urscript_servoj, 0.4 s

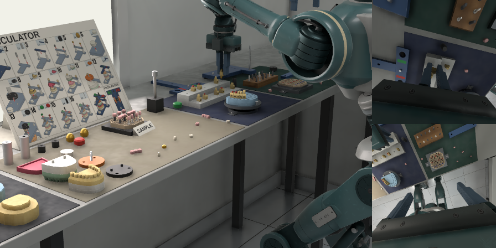R joints 143 39 -103 109 -44 97 -111, 325 -136 291, 0 0 -100, 0 -100 0, 110. L joints 111 7 -119 71 -60 74 -28, 526 25 69, 0 0 -100, -99 -13 0, 13. Torso joints 272. Base. Camera -822 1534 553, 67 -67 -31, -70 -71 0
servoj([2.4968, 0.6720, -1.7899, 1.9056, -0.7762, 1.7004, -1.9343]) # right
rq_move(0) # right
servoj([1.9442, 0.1306, -2.0744, 1.2446, -1.0539, 1.2966, -0.4909]) # left
rq_move(225) # left
set_torso([0.272])
set_base([0.000, 0.000, 0.0000])

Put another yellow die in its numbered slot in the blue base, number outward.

servoj([2.0835, 0.2965, -2.0758, 1.5767, -1.0573, 1.2687, -0.5253]) # left
rq_move(236) # left
